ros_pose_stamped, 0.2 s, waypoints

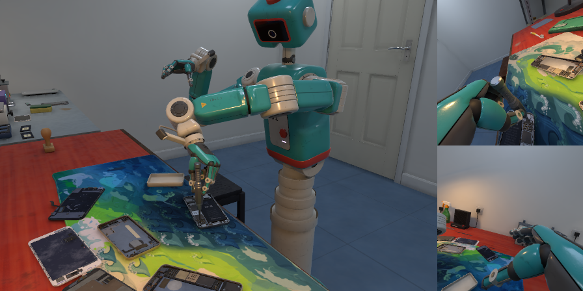R 356 -128 997, 45 66 -60, 88 -21 43, 63, tips 10 -8 81, 14 69 82, 3 70 83, -8 70 80, -19 69 68. L 482 223 832, 35 24 -91, 47 -88 -5, 5, tips 9 -19 82, 10 -39 83, 4 -30 43, -6 -28 37, -14 -27 35. Camera 745 728 1108, -49 -81 -31, -85 52 -1
right_pose: {position: {x: 0.3556, y: -0.1282, z: 0.9972}, orientation: {x: -0.642, y: -0.622, z: -0.438, w: 0.089}}
right_gripper: {position: 0.0634}
right_thumb: {thumb_x: 0.0098, thumb_y: -0.0076, thumb_z: 0.0813}
right_index: {index_x: 0.0139, index_y: 0.0694, index_z: 0.0821}
right_middle: {middle_x: 0.0026, middle_y: 0.0698, middle_z: 0.0827}
right_ring: {ring_x: -0.0083, ring_y: 0.0701, ring_z: 0.0803}
right_little: {little_x: -0.0186, little_y: 0.0686, little_z: 0.0676}
left_pose: {position: {x: 0.4820, y: 0.2230, z: 0.8320}, orientation: {x: -0.949, y: -0.232, z: -0.201, w: 0.075}}
left_gripper: {position: 0.0054}
left_thumb: {thumb_x: 0.0095, thumb_y: -0.0192, thumb_z: 0.0818}
left_index: {index_x: 0.0102, index_y: -0.0393, index_z: 0.0833}
left_middle: {middle_x: 0.0040, middle_y: -0.0297, middle_z: 0.0427}
left_ring: {ring_x: -0.0062, ring_y: -0.0282, ring_z: 0.0375}
left_little: {little_x: -0.0141, little_y: -0.0270, little_z: 0.0345}

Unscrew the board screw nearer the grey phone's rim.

right_pose: {position: {x: 0.3553, y: -0.1283, z: 0.9973}, orientation: {x: -0.642, y: -0.623, z: -0.439, w: 0.088}}
left_pose: {position: {x: 0.4816, y: 0.2231, z: 0.8334}, orientation: {x: -0.949, y: -0.232, z: -0.202, w: 0.075}}
left_gripper: {position: 0.0000}
left_thumb: {thumb_x: 0.0101, thumb_y: -0.0281, thumb_z: 0.0792}
left_index: {index_x: 0.0124, index_y: -0.0292, index_z: 0.0798}
left_ring: {ring_x: -0.0063, ring_y: -0.0283, ring_z: 0.0373}
left_little: {little_x: -0.0139, little_y: -0.0270, little_z: 0.0345}
